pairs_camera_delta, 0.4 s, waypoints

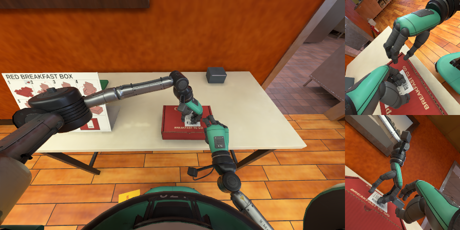R 145 45 496, 1 -28 96, -5 -96 -28, 26, tips 15 26 124, 23 67 125, 6 68 125, -10 40 66, -22 39 59. L 76 27 554, -23 60 76, -97 -16 -17, 29, tips 15 -24 125, 21 -68 125, 4 -68 125, -13 -70 122, -27 -72 109. Base. Head 0 48. Camera 1350, 0 -62 -79

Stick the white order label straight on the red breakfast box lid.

R: position x=+11 y=-6 z=-1 rotation rx=+0.0 ry=-0.8 rz=-0.4 grip=+7 thumb thumb_x=+0 thumb_y=-6 thumb_z=+0 index index_x=+0 index_y=+6 index_z=+0 middle middle_x=+0 middle_y=+6 middle_z=+0 ring ring_x=+0 ring_y=+0 ring_z=+0 little little_x=+0 little_y=+0 little_z=+0 | L: position x=-2 y=-2 z=-3 rotation rx=-0.4 ry=+0.2 rz=+0.1 grip=+8 thumb thumb_x=+0 thumb_y=+5 thumb_z=+0 index index_x=+0 index_y=-8 index_z=+1 middle middle_x=+1 middle_y=-8 middle_z=+1 ring ring_x=+0 ring_y=-5 ring_z=+0 little little_x=+0 little_y=-5 little_z=+0 | base forward=-1 left=+0 turn_left=+0.0
